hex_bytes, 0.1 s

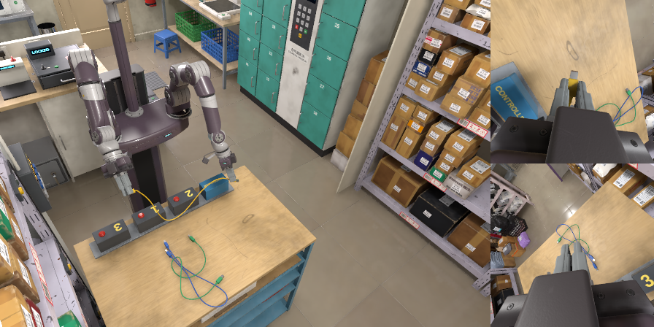R -378 941 791, 42 66 -63, -90 39 -19, 7. L 2 1133 1059, 34 90 -27, 2 -29 -96, 15. Base. Camera 1358, 4 70 71, 100 -5 0

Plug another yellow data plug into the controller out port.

7B07D080D77F78C7A0FFA83481D74D7BA7A9874FFF800800800
